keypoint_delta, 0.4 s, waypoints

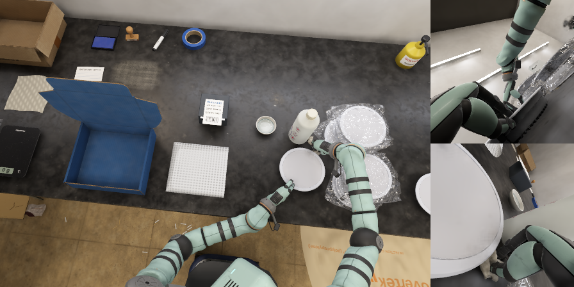R 414 1163 432, 16 96 21, -79 -1 62, 0, tips 13 31 104, 18 42 105, 3 44 105. L 288 1148 278, 57 56 59, -39 83 -41, 2, tips 14 -30 104, 18 -44 106, 4 -46 104. Base. Camera 1185, 0 93 37, 100 0 0

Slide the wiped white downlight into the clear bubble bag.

R500499500505500496495500504t500496501i500505501m500506501 L501501501500498501497505497t504467482i497524487m500510495 B500500500
